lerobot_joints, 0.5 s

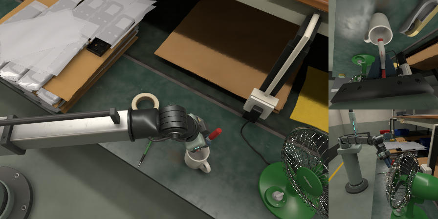R joints -35 97 242 266 7 -65 -12, 948 659 182, 36 38 -85, -72 69 0, 16. Camera 984 319 909, -24 44 -87, 85 53 3
{"j1.pos": -35.1, "j2.pos": 96.7, "j3.pos": 242.4, "j4.pos": 265.5, "j5.pos": 6.5, "j6.pos": -65.5, "j7.pos": -12.3, "grip.pos": 17}

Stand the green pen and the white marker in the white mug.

{"j1.pos": -35.2, "j2.pos": 93.3, "j3.pos": 238.3, "j4.pos": 260.9, "j5.pos": 6.6, "j6.pos": -62.2, "j7.pos": -12.8, "grip.pos": 0}
